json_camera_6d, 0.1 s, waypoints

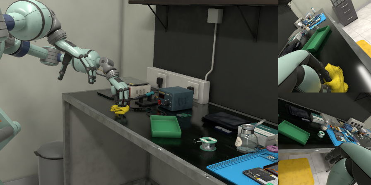R -215 -49 1165, -4 97 23, 98 8 -18, 96, tips 15 -12 123, 21 106 124, 4 106 125, -13 107 122. L -92 61 1590, 3 99 15, -68 -9 73, 4, tips 14 -38 125, 24 -56 126, 6 -58 124, -10 -41 62. Camera 460, 4 -97 -23
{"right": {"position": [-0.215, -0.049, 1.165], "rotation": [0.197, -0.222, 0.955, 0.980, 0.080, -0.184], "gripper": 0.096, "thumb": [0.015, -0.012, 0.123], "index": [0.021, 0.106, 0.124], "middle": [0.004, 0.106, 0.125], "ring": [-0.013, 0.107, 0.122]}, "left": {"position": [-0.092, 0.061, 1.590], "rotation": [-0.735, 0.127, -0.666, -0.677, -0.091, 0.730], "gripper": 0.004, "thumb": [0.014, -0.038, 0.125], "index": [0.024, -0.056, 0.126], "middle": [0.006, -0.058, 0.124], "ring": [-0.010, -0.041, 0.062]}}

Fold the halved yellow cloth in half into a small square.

{"right": {"position": [-0.214, -0.049, 1.166], "rotation": [0.197, -0.222, 0.955, 0.980, 0.080, -0.184], "gripper": 0.096, "thumb": [0.015, -0.012, 0.123], "index": [0.021, 0.106, 0.124], "middle": [0.004, 0.106, 0.125], "ring": [-0.013, 0.107, 0.122]}, "left": {"position": [-0.093, 0.067, 1.593], "rotation": [-0.735, 0.122, -0.667, -0.677, -0.102, 0.729], "gripper": 0.000, "thumb": [0.017, -0.056, 0.118], "index": [0.023, -0.048, 0.122], "middle": [0.006, -0.051, 0.122], "ring": [-0.010, -0.041, 0.059]}}
